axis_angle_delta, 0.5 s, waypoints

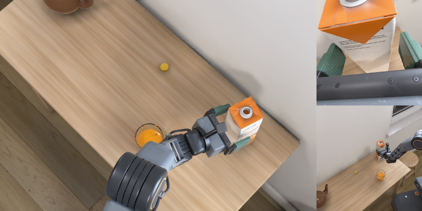R 352 -475 897, 11 -94 -31, -99 -11 0, 94. Camera 2 -186 2253, 33 -8 -94, -36 -93 -5

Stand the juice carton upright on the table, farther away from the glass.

position: -0.5 5.5 3.6; rotation: 1.00 0.09 0.00 12.7
